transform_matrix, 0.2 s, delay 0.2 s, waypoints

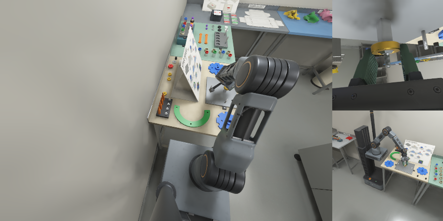R 601 -120 72, 41 -50 -76, 77 64 0, 40. Base. Head 12 60. Camera 5 180 641, 49 10 -87, 21 -98 0
matrix: -0.488 0.772 0.408 0.601 0.588 0.636 -0.499 -0.120 -0.645 -0.004 -0.764 0.072; gripper: 0.040
base: 0.000 0.000 0.000
head: 0.210 1.049

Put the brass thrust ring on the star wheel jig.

matrix: -0.493 0.766 0.413 0.601 0.584 0.643 -0.495 -0.120 -0.645 -0.003 -0.764 0.035; gripper: 0.030
